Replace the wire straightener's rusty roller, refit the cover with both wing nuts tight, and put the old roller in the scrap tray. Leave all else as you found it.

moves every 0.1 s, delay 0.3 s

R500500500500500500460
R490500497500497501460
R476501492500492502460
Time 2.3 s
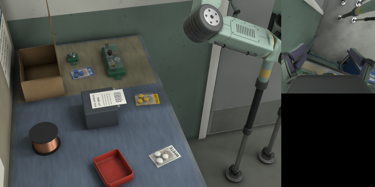C541 R581682575494600501563504423120e549644495

R459502486501487503460
R447503481501483504460e507508468
R441503479501482505460e509506468
R440502479501481505460e509505473
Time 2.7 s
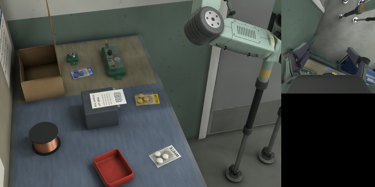C541 R572682572492600501571506430102e550646489

R439502479502480506460e508507477
R438503479502480506466e508505480
R439503479502481506500e507504483
R438502479502481506500e506502487
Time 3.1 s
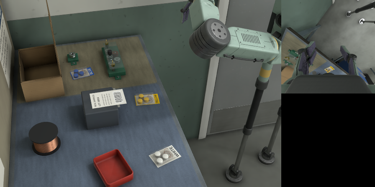C541 R545684563485599499588513454061e553649478

R438503479503481507500e504504490
R438503479503481507500e503504492
R439502479504481507500e501504496
R438502479504481507500e499504499
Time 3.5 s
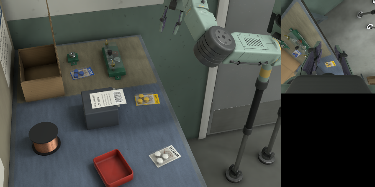C541 R522685555479598498595520477040e556651472

R439502480505482507500e497504502
R438502480505481507500e496503505
R446502483504484506500
R458502487503487505500
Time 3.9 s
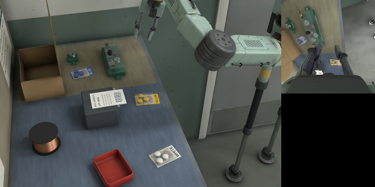C541 R494686545471596497595529507040e555653471

R474501492502492504500
R488500497
hold
hold
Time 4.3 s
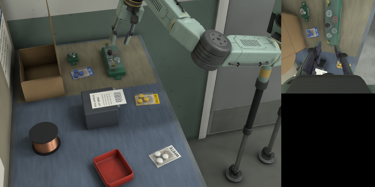C541 R480687540467594495592533523040e553655474

hold
hold
hold
R500500499
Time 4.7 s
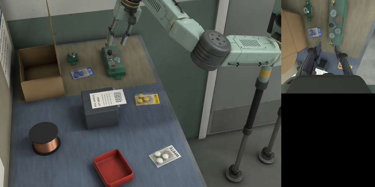C541 R479686540466594495591534523040e553655474

R500500498 B500500498
R501500496501499500500 B501500497
R501500495 B501500496
R501500493500499500500 B502500495
R501500493499499500500 B502500494
R502500491500498500500 B502500492
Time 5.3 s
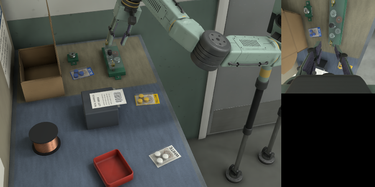C541 R479686540466594496591534524040e553655473

R502501489500498500500 B502500491
R503500489500498500500 B502501490
R503500488500498500500 B503501490
R503500486500498500500e507496490 B503500489
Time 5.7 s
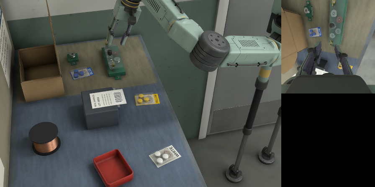C541 R479686540466594496591534524040e552655473

R503500484500497500500e507497489 B504500488
R503500483500497500500e507499489 B504500486
R504500482500497500500 B504501485
R504500481500497500500 B504501484
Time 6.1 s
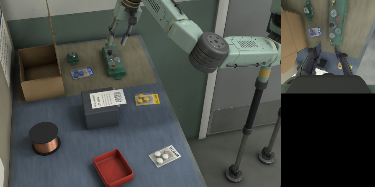C541 R479686539466594496591534523040e551655472

R504499481500497499500 B504500483
R504500479500497499500 B505500482
R505501478500496500500 B505500482
R505501476500496500500 B505501481
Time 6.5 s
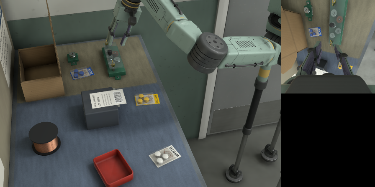C541 R479686539466594496591534524040e550655471

R505500475500496500500e512498483 B505501480
R505500476500496500500 B506501479
R505500475500495500500 B506500479
R506500474500495500500 B506500478
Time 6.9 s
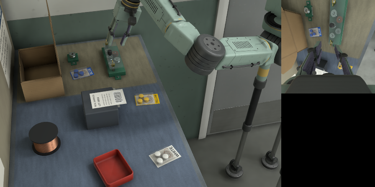C541 R479687539466594496591534523040e548656470

R506500473499496500500 B506500478
R506499471499496500500 B506501476
R505500471500495499500e514500482 B506501476
R506500471500495499500e515500481 B506501476
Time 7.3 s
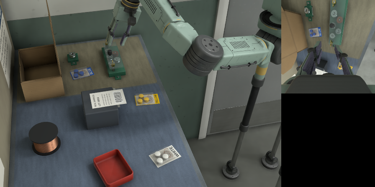C541 R479686540465594496591535524040e546657470

R507500471500495500500e515501481 B507500476
R507500470500495500500e516502480 B507500475
R507501470500495500500 B507500474
R506501470500495499500 B507501474
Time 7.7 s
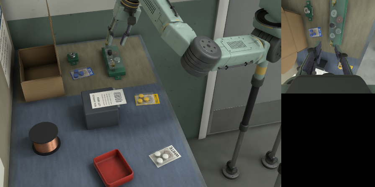C541 R479686539466594496591534523040e545657469

R507500469500495499500 B507501474
R507500468500494500500 B507501474
R507500468499494500500e518501480 B507500474
R507500469499495500500e518500481 B507500474
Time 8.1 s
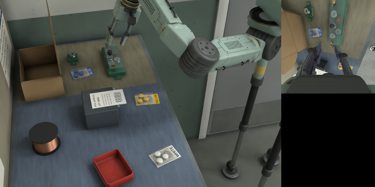C541 R479686540466594496591534523040e543659469

R507500468500495500500e519500481 B507501473
R507500469500495500500 B507501474
R507499468500495500500 B507501473
R506500469500495499500 B507500474
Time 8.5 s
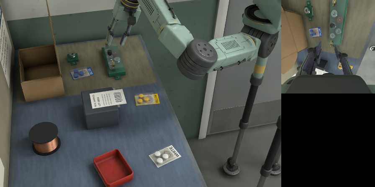C541 R479687540466594496591534523040e543660469

R506501468500494499500 B507500473
R507500468500494500500 B507501474
R507500469499495500500e519501483 B507501474
R506500470499495500500 B507501475
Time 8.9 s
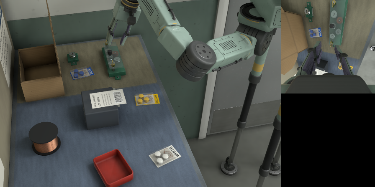C541 R478686540466594496591534523040e542662470

R506500470500495500500 B507500474
R506500471500495500500 B507500475
R506500471500495499500 B507501476
R506500472500495499500e518502485 B506501477
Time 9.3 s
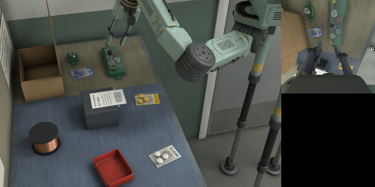C541 R478686540465594496591535523040e542663470

R506500472500495500500 B506501477
R506500473499496500500 B506500477
R506500474500496500500 B506500477
R505501474500496500500 B506500478
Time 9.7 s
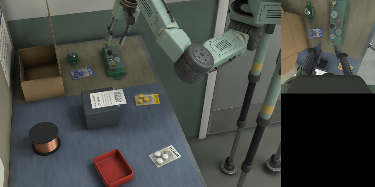C541 R478687540466594496591534524040e542665471

R506499475500496500500 B506501480
R505499476500496500500 B505501480
R504500477500496500500e516500489 B505501481
R505500478499496500500 B505500482
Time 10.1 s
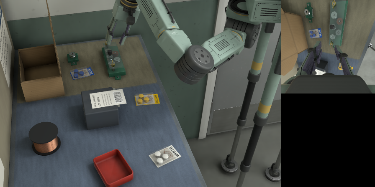C541 R478686540466594496591534523040e542668473

R505500479499496500500 B505500483
R504501480500496499500 B504500483
R503500482500497499500 B504501484
R503500482500497500500 B504501485
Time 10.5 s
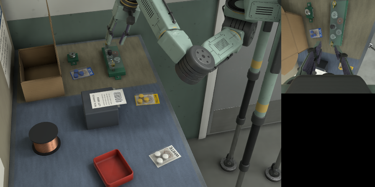C541 R478686540466594496591535523040e543668474

R503500483 B504500486
R503500485500498500500 B504500487
R504500487500497500500 B503500488
R503500487 B503501489
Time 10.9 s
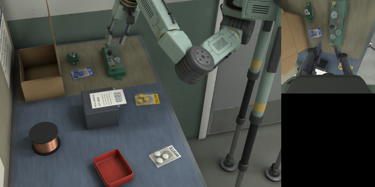C541 R478687540466594496591534523040e543670476

R502500488500498500500 B502500491
R502500489 B502500492
R502500491500498500500 B502500492
R501500493e506497497 B502500493
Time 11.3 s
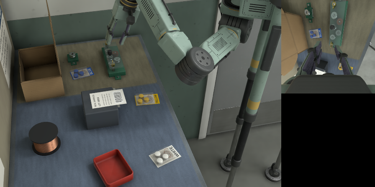C541 R478686541466594496591534523040e543671477

R501500494 B502500495
R501500495 B501500496
R501499497500499500500
R500500498 B500500498
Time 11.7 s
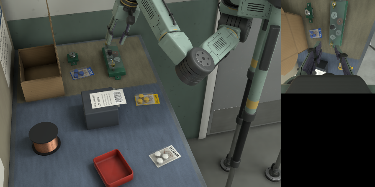C541 R478687541466594496591534523040e544671477

hold
hold
hold
R498508497501500494500e501495500
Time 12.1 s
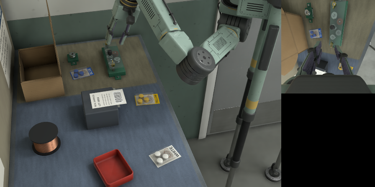C541 R478686541466594496591534523040e544671478

R496518493502500487500e503487500
R494527489502499481500e501482502
R494530487502499479500e498479505
R495528489502499482500e496483506
R496522492502499488500e497487505
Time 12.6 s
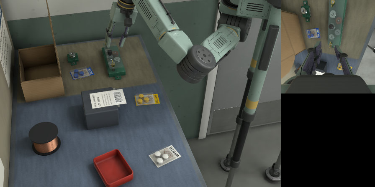C541 R477691539477597498594523524040e544667478

R498512497501499494500e499491503
R499504499e500496501
hold
hold
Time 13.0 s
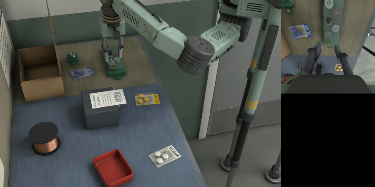C541 R475702535500600500597500526040e543661480

R501508500500502501490e503496499
R501516500499504501500e506493498
R500517499e505496498
R500512499500502500500e502500499
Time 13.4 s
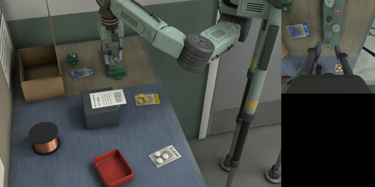C541 R475703535500600500597500525040e544661480

R500506500e501502499
hold
hold
R500500500500500500478
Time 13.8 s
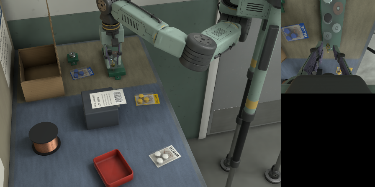C541 R475709535500600500598500521030e545660479

hold
hold
hold
hold
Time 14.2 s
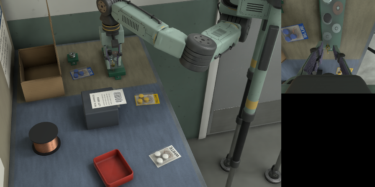C541 R475709535500600500598500521022e545660479

hold
R500500500
R500500500500500500496
hold
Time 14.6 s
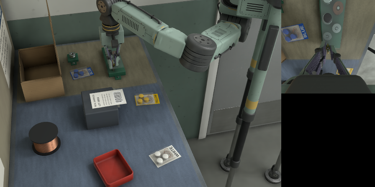C541 R475709535500600500598501521011e545660479

hold
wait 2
R500500500500476500500
R500500500500452500500e503489501
R500500500500440501500
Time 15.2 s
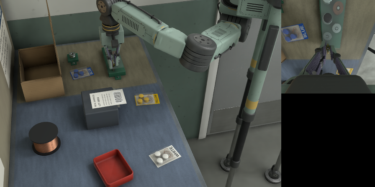C541 R475709535500600500598501522011e545660479

R500500500500438501500e506482502
R500500500500439500500
R500500499500438500500e505481504
R500500499500439500500e502489503
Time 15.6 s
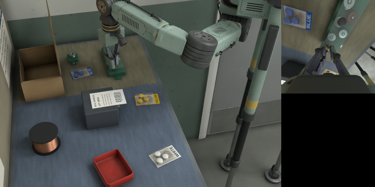C541 R475709535499600500557500582011e546655480

R500500499500438500500e501496501
R500500499500438500500
R500500499500439500500e500502499
R500500499499439500500
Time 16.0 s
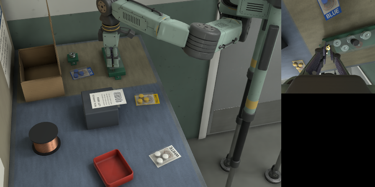C541 R475709535499600500484500599011e547651481

R500500499499439500500e499503499
R500500499500438500500e500502499
R500500498500439500500
R501500498500440500500
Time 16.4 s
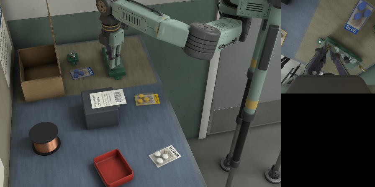C541 R474708535499600500414500551011e547651481

R501500499500442500500e505483505
R501500499500463500500
R501500499500484500500
hold
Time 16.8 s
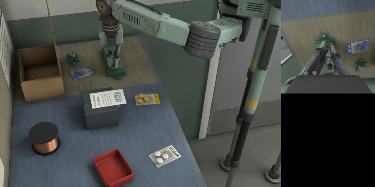C541 R474708535499600500409499460010e548647482

hold
R501500499499525500533
R501500499499550499500e495515496
R500500499500562499500
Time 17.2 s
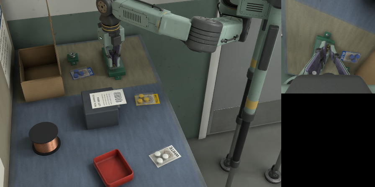C541 R474708535499600500415499447010e549646482

R500500501500563499500e495517496
R500501501500563500500
R500500501500562500500e496515497
R500500500500562500500
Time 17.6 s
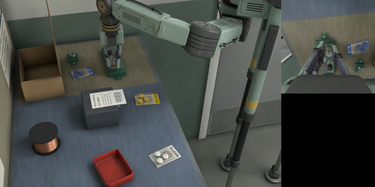C541 R475708535500600500402500520034e547653480

R500500500499563500500e495514499
R500501501499562499500
R500500501500561499500e495513500
R500500500500562499500
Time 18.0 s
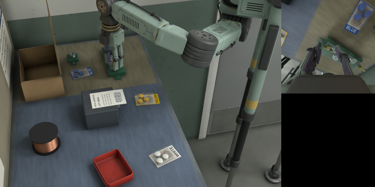C541 R475708535499600500445499583044e545660479

R501500499500562500500e500505499
R500500500500562500500e502494500
R501500500500561500500e501497500
R500500500500561500500e498506500
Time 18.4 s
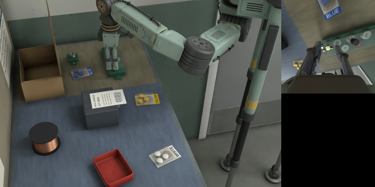C541 R475708535500600500529500596044e544664479

R500501499500562500500e501498500
R500500499500562500500e501494501
R501499499499562500500
R500500500499562500500e499502500
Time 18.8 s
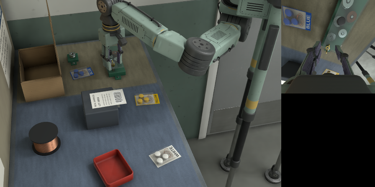C541 R475709535499600500596500529044e544664479

R499500500500562500500e501493501
R500500500500562499500
R500500499500562499500e498507500
R499501500500563500500e500500500
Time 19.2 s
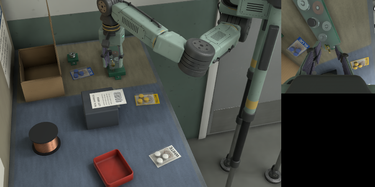C541 R475709535499600500589501455044e544663479

R500500500500562500500e502494500
R500499500500561500500e500500500
R500500500500557500464
R499500500500540500500
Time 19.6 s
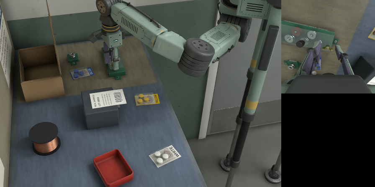C541 R475709535499600500520500402044e544663479

R500500500500519500500
hold
R500500500500501500500
hold
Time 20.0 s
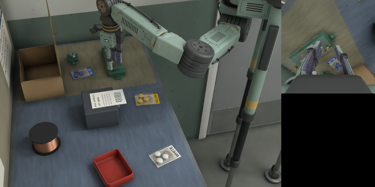C541 R475708535499600500455500411036e543666479

hold
hold
hold
R501500499500475500497e503490500
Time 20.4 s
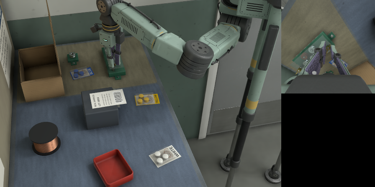C541 R474708535499600500452500412011e543666479

R501500499500450500497
R501500499500437500497e504485501
R501500499500438500497
R501500499500436500497e504484502
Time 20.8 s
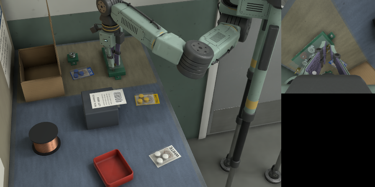C541 R474708535499600500473500404011e544664479

R501500500500436500497
R501500500500435500497e504482503
R500500500500437500497
R500500499500437500497e504481504
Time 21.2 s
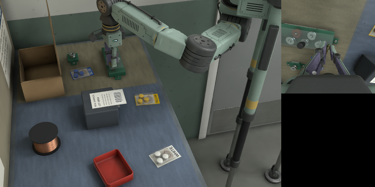C541 R475708535499600500557501418011e546658479

R500500499500436500497
R500500499500438500497e502492502
R500500500500438500497
R500500500500438500497e500498501
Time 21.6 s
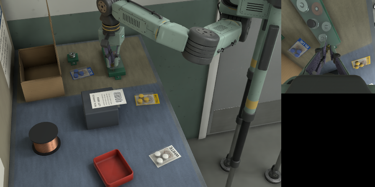C541 R475708535499600500600501493011e547651481

R500500499499436500497e499502500
R500500499499437500497
R500500499500437500497e500502499
R500500499500437501497
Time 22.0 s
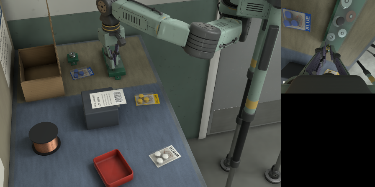C541 R475708535500600500560500580011e547651481

R500500499500438500497e500501499
R500500499499437500497e499501500
R500500499499438500497
R500500499500438500500e500501500
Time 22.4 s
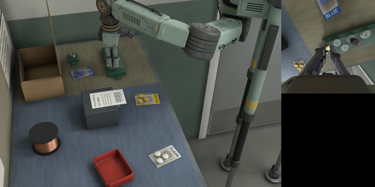C541 R474708535499600500475499597011e547651481

R500500499500437500500
R500500499500436500497e499504499
R501500499500437500500
R501500499500437500497
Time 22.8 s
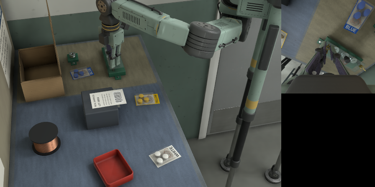C541 R474708535499600500415499552011e547651481

R501500499500442500500
R501500499499462500497
R501500499499484500500
R501500499500497500497
